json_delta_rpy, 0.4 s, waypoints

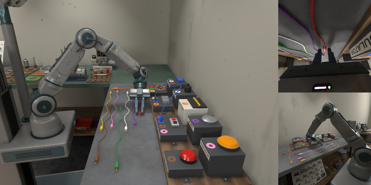R 539 -41 21, -16 -69 -71, 97 -24 0, 19. Camera 366 -942 495, 17 91 -37, 98 -19 0

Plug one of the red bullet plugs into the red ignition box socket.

{"arm": {"position": {"x": 0.2, "y": -0.3, "z": -6.2}, "rotation": {"roll": 0.0, "pitch": -0.1, "yaw": 0.0}, "grip": 0.00}}
